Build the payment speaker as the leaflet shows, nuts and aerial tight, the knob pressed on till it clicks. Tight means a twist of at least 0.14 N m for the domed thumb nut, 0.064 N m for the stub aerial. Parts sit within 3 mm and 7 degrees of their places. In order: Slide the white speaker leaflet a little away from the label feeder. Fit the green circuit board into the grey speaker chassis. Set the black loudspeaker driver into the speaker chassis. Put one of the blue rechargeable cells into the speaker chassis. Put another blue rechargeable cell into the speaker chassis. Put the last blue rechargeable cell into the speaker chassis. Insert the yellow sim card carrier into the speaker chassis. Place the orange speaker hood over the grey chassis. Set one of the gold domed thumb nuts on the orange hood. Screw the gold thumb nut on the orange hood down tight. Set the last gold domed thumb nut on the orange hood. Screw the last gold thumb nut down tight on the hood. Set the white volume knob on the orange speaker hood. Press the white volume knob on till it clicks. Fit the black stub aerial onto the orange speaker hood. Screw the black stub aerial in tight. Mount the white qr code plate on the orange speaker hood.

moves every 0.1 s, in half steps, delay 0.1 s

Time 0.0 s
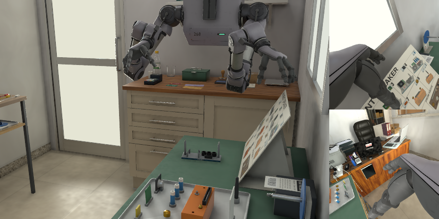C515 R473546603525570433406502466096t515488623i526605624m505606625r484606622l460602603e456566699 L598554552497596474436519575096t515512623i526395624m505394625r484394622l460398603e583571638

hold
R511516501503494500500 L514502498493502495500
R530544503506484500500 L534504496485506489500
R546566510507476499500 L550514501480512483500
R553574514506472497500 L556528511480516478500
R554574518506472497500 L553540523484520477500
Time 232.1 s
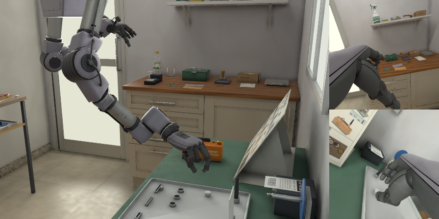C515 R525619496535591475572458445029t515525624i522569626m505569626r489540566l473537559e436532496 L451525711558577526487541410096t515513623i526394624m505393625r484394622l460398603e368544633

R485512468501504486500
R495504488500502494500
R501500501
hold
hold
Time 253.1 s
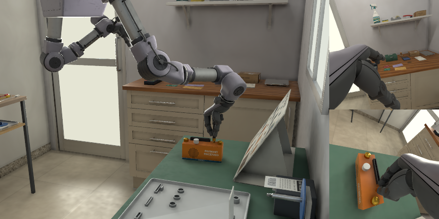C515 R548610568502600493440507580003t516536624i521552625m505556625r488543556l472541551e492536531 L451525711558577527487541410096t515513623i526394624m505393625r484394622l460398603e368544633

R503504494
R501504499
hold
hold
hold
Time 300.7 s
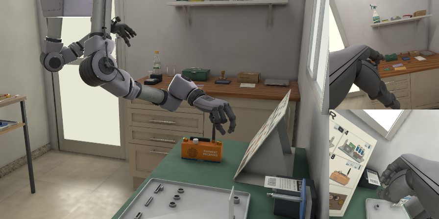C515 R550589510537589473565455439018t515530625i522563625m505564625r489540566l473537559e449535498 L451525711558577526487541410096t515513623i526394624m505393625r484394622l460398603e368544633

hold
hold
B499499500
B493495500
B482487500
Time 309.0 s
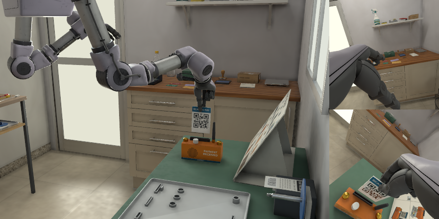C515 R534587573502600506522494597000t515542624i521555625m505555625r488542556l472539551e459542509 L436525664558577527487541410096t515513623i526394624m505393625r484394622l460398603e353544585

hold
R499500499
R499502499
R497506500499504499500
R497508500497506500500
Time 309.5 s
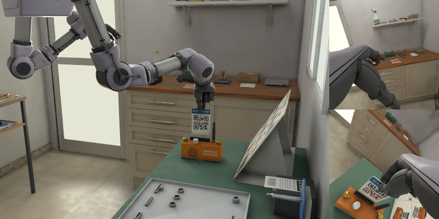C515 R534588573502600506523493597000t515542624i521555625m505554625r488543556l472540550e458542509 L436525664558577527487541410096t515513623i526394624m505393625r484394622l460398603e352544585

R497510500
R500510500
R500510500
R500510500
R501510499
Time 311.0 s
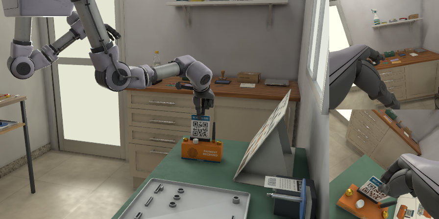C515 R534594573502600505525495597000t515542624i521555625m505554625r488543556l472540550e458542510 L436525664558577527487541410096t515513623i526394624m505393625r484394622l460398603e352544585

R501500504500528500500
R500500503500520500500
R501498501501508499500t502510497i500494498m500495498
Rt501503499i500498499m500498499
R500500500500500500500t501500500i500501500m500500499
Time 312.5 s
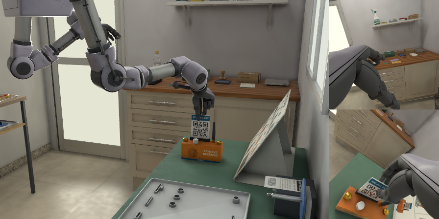C515 R534594574503600505538494592020t515530624i522564625m505565625r489541562l473538557e454543511 L436525664558577527487541410096t515513623i526394624m505393625r484394622l460398603e352544585

hold
hold
hold
R500478500
R497456497501500499500t500498500i500502500m500502500
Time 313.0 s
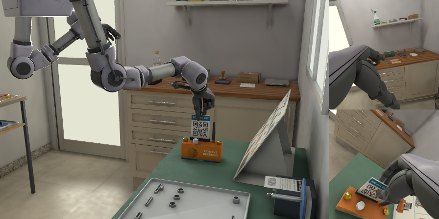C515 R534592574503600505538494592020t515529624i522564625m505564625r489540565l473538559e454543511 L436525664558577527487541410096t515513623i526394624m505393625r484394622l460398603e352544585

R485452489511500488500t500495500i500505500m500505500
R469460477521500476500
R458468468527500467500
R458470465529500463500
R461472465529500463500
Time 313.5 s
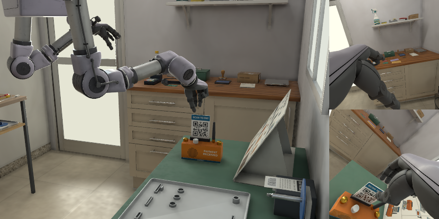C515 R527581568526594523534469589030t515525624i522569625m505569625r489540565l473538559e437546498 L436525664558577526487541410096t515513623i526394624m505393625r484394622l460398603e352544585

R468480470526500469500
R482490484516500482500
hold
hold
R500500500
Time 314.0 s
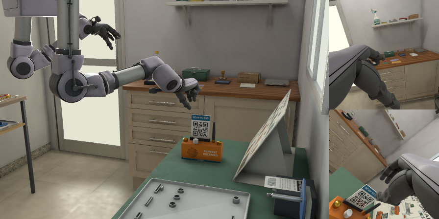C515 R523578565539586534528454584030t515525624i522569625m505569625r489540565l473538559e429546489 L436525664558577527487541410096t515513623i526394624m505393625r484394622l460398603e352544585

hold
hold
hold
hold
hold
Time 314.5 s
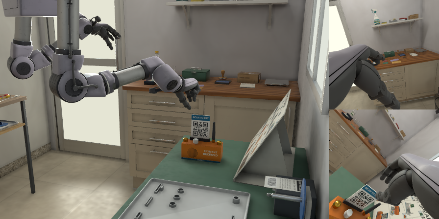C515 R523578565539586534528454584030t515525624i522569625m505569625r489540565l473538559e429546489 L436525664558577527487541410096t515513623i526394624m505393625r484394622l460398603e352544585

hold
hold
hold
hold
hold
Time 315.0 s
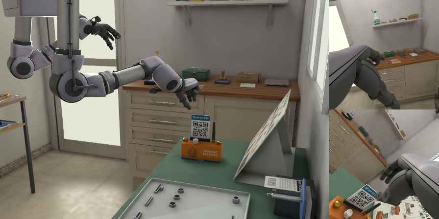C515 R523578565539586534528454584030t515525624i522569625m505569625r489540565l473538559e429546489 L436525664558577527487541410096t515513623i526394624m505393625r484394622l460398603e352544585

done
